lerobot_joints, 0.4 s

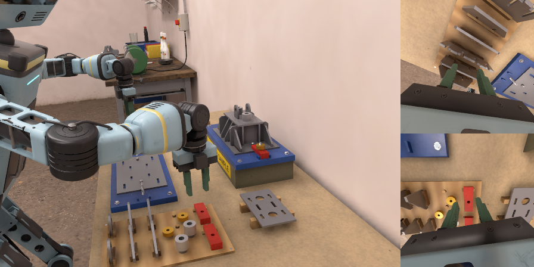R joints 93 44 -75 80 -103 89 112, 571 -308 79, 0 1 -100, 98 21 0, 39. L joints 95 73 -76 114 85 -89 56, 427 381 128, 0 -1 -100, 26 -96 1, 46. Torso joints 445. Base. Camera 411 -1134 536, 20 92 -33, 97 -24 -7
{"right_j1.pos": 93.3, "right_j2.pos": 43.5, "right_j3.pos": -74.8, "right_j4.pos": 79.9, "right_j5.pos": -103.2, "right_j6.pos": 89.2, "right_j7.pos": 112.4, "right_grip.pos": 35, "left_j1.pos": 94.8, "left_j2.pos": 72.5, "left_j3.pos": -76.3, "left_j4.pos": 113.9, "left_j5.pos": 84.6, "left_j6.pos": -89.3, "left_j7.pos": 56.0, "left_grip.pos": 41, "t1.pos": 445.2, "forward.pos": 0.0, "left.pos": 0.0, "turn_left.pos": 0.0}

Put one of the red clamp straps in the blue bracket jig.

{"right_j1.pos": 91.7, "right_j2.pos": 42.7, "right_j3.pos": -74.6, "right_j4.pos": 76.9, "right_j5.pos": -105.0, "right_j6.pos": 87.9, "right_j7.pos": 122.5, "right_grip.pos": 35, "left_j1.pos": 94.8, "left_j2.pos": 72.6, "left_j3.pos": -76.3, "left_j4.pos": 113.9, "left_j5.pos": 84.6, "left_j6.pos": -89.3, "left_j7.pos": 55.9, "left_grip.pos": 41, "t1.pos": 445.2, "forward.pos": 0.0, "left.pos": 0.1, "turn_left.pos": 0.0}
